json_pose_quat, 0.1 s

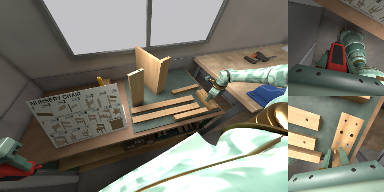R 302 -655 67, 1 0 -100, 30 -95 0, 22. L 317 323 237, -29 0 -96, -1 -100 0, 42. Base. Head -27 50. Camera 125 -35 626, 57 -29 -77, -45 -89 0
{"right": {"position": [0.302, -0.655, 0.067], "rotation": [0.001, -0.989, -0.150, -0.006], "gripper": 0.022}, "left": {"position": [0.317, 0.323, 0.237], "rotation": [0.001, 0.989, -0.003, -0.146], "gripper": 0.042}, "base": [0.000, 0.000, 0.000], "head": [-0.468, 0.879]}

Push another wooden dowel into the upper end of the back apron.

{"right": {"position": [0.302, -0.655, 0.068], "rotation": [0.002, -0.989, -0.150, -0.006], "gripper": 0.017}, "left": {"position": [0.317, 0.323, 0.238], "gripper": 0.032}}
